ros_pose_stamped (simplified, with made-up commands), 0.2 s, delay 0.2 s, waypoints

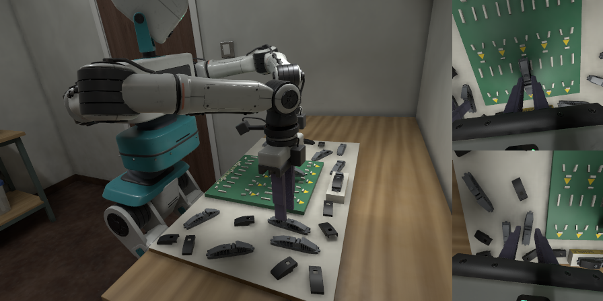R 528 -185 61, 0 0 -100, 16 99 0, 34. L 492 12 70, -1 0 -100, 5 100 0, 18. Base. Camera 667 -684 426, -44 82 -37, 89 43 -12
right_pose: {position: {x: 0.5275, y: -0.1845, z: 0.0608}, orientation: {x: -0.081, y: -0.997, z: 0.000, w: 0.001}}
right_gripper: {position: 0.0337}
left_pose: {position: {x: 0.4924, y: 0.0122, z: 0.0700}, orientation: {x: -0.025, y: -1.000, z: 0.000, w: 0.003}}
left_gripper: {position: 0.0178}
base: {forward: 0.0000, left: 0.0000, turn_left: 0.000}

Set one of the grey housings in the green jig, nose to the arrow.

right_pose: {position: {x: 0.5280, y: -0.1838, z: 0.0337}, orientation: {x: -0.079, y: -0.997, z: 0.000, w: 0.000}}
right_gripper: {position: 0.0329}
left_pose: {position: {x: 0.4930, y: 0.0134, z: 0.0566}, orientation: {x: -0.038, y: -0.999, z: -0.002, w: 0.012}}
left_gripper: {position: 0.0005}
